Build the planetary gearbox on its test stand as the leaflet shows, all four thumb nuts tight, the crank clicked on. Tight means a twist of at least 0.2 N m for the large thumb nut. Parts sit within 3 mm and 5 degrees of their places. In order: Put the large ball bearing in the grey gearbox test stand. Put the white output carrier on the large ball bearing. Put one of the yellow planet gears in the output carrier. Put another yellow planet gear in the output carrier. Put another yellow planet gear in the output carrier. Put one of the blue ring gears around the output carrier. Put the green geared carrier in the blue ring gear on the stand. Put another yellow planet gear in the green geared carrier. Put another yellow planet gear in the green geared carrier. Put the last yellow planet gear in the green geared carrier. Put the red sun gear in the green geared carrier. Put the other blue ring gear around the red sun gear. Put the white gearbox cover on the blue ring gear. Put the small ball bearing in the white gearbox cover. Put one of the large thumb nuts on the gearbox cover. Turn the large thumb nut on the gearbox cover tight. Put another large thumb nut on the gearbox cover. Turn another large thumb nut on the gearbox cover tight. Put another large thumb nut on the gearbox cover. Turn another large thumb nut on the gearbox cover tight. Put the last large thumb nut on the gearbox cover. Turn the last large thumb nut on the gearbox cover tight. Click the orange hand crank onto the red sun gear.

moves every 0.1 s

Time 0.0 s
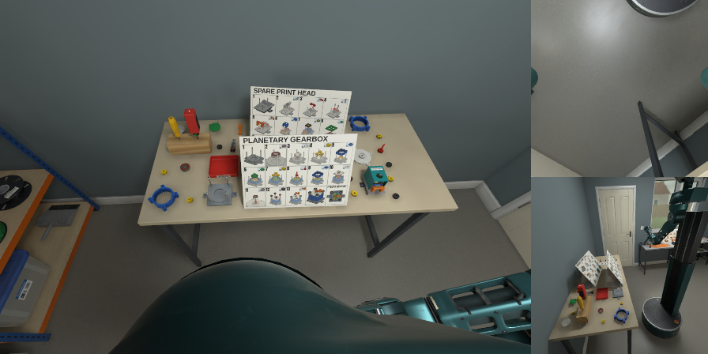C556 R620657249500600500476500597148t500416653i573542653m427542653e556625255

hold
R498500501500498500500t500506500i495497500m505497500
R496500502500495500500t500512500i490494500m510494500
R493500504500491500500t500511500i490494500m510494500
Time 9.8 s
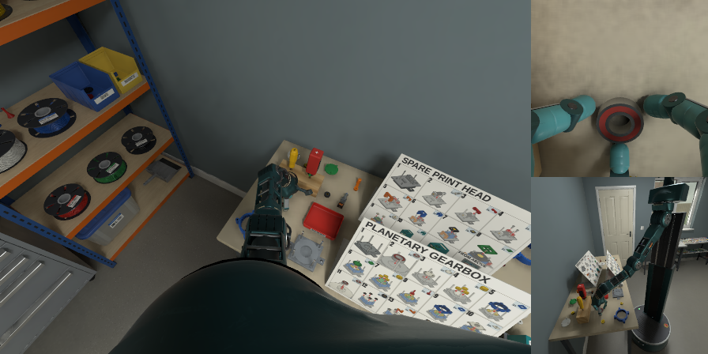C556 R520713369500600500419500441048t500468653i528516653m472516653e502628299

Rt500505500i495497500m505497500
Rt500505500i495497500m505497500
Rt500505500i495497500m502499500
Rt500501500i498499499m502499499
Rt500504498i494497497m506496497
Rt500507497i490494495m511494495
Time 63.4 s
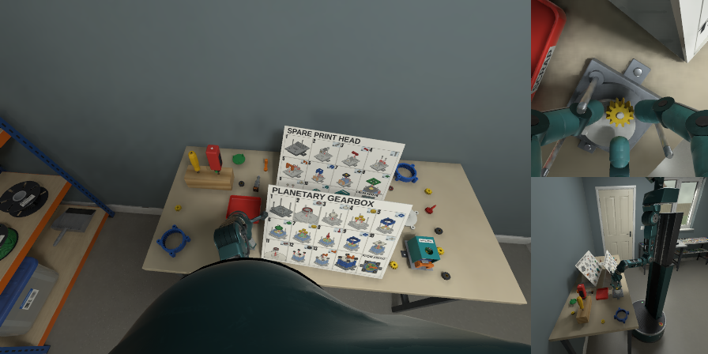C556 R480700322500600502494502400032t500475652i521512652m479512652e501647241

R500472500
R499469500i501500500
R500474500
R500487500
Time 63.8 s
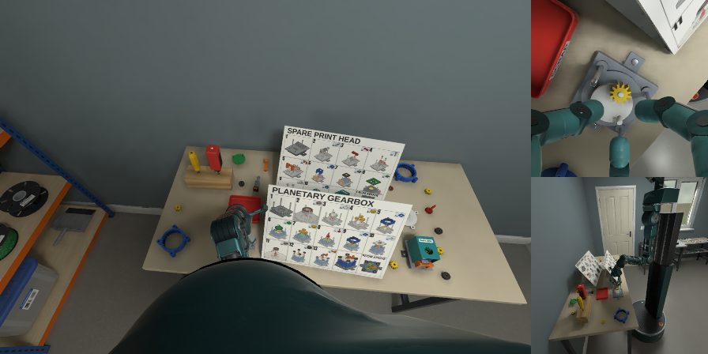C556 R480689322500600502494502400032t500475652i521512652m479512652e500647242

hold
hold
hold
R496499500499502501500
R492498499499505503500
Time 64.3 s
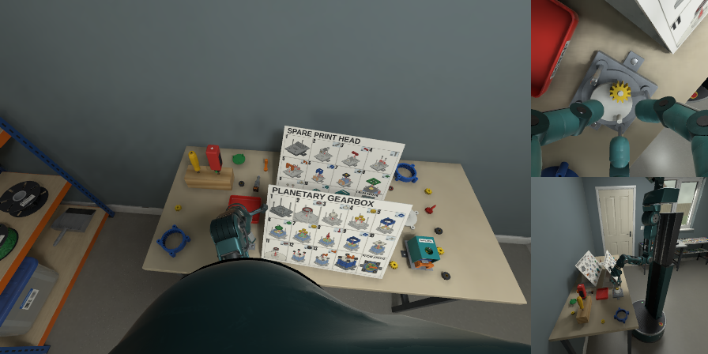C556 R480689322500600501494501400032t500475652i521512652m479512652e500647243

R487497499498507504500
R484496498497509505500
R480495497496512506500
R477495496496514508500
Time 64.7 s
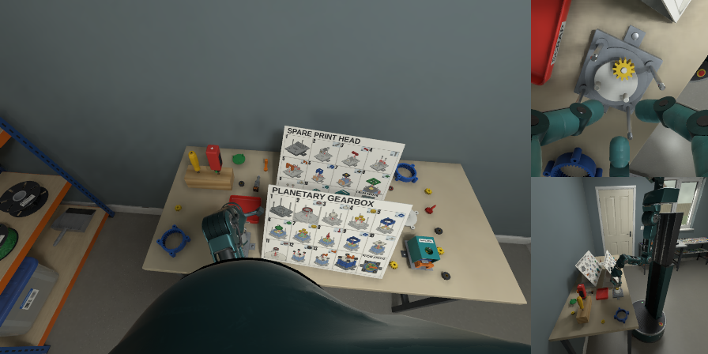C556 R473687321492600498480496402032t500475652i521512652m479512652e499647246

R474494496496516508500
R474494496495516508500
R475494496496516508500
R477495496496516508500
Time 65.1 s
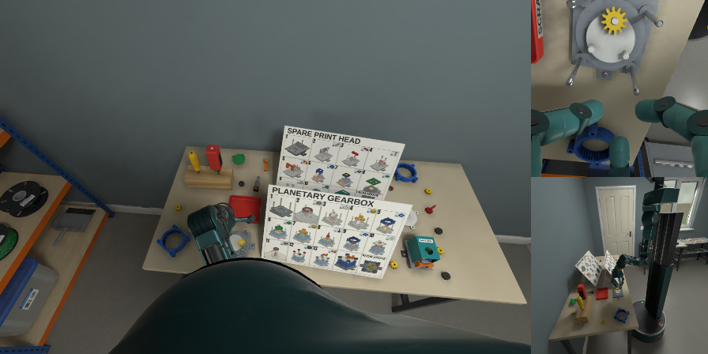C556 R462685319480598495459487410032t500475652i521512652m479512652e496647250

R478496495496517508500
R479498494496517508500
R481500493495516508500
R483501493495516507500
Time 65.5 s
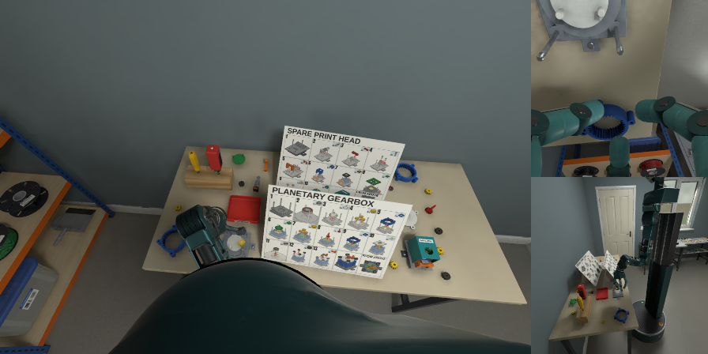C556 R454684317469595496442478421032t500475652i521512652m479512652e495647252

R484502494496517506500
R485503495497517506500
R487504494496517506500
R489505493496517506500
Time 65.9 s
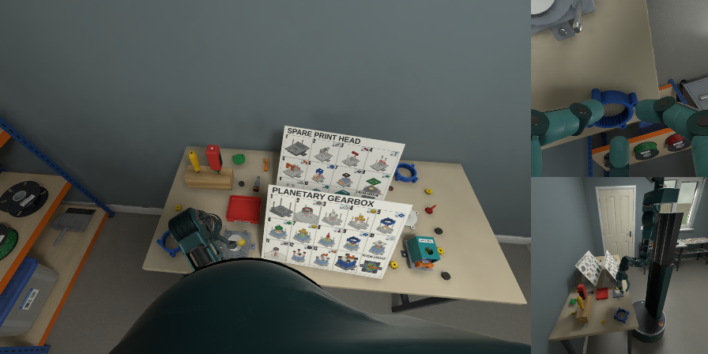C556 R446685314459591500426467442032t500475652i521512652m479512652e494647252

R490506493496517506500
R491507493496517506500
R491507492495517505500
R491506492495517505500
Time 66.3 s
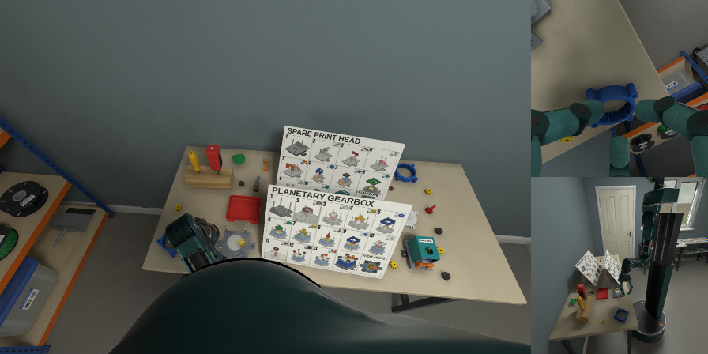C556 R443687311453588506418458461032t500475652i521512652m479512652e494647251

R492505492496517505500
R493505492496518504500
R493504492496518504500
R492504492496517505500
